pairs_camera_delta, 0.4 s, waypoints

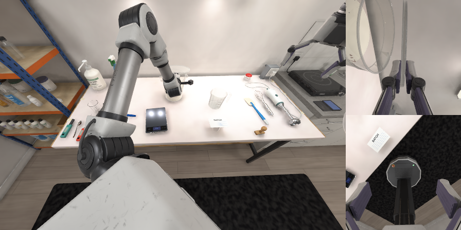R 418 -146 376, 0 62 79, 73 54 -42, 96. L 24 -273 781, 8 -64 76, 2 -76 -65, 7. Camera 737, 0 -61 -79

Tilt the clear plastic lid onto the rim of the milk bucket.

R: position x=+0 y=+0 z=+0 | L: position x=-24 y=+15 z=+24 rotation rx=+0.0 ry=-1.0 rz=-1.4 grip=-7
